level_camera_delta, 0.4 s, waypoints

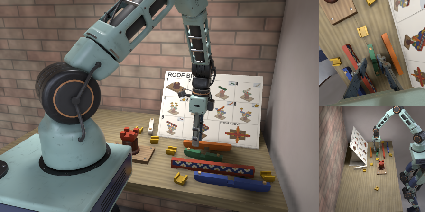R 149 437 818, -2 100 -1, 38 1 93, 39. Base. Camera 524, 0 35 94, 100 0 0

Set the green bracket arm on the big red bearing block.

R499549503500501499500 B500500500
